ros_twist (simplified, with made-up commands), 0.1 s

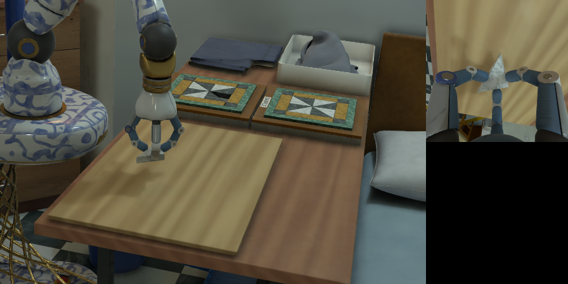R 423 -155 67, 0 0 -100, 98 -18 0, 33, tips 0 -25 133, 21 12 132, -21 12 132. Base. Camera 831 -1498 723, -19 90 -40, 97 24 7

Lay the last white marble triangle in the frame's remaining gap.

twist: {linear: {x: 0.021, y: 0.266, z: 0.005}, angular: {x: 0.04, y: 0.05, z: 0.56}}
gripper: {position: 0.017}
thumb: {thumb_x: 0.000, thumb_y: 0.000, thumb_z: 0.000}
index: {index_x: 0.000, index_y: 0.000, index_z: 0.000}
middle: {middle_x: 0.000, middle_y: 0.000, middle_z: 0.000}
cmd_vel: {linear: {x: 0.000, y: 0.000}, angular: {z: 0.00}}
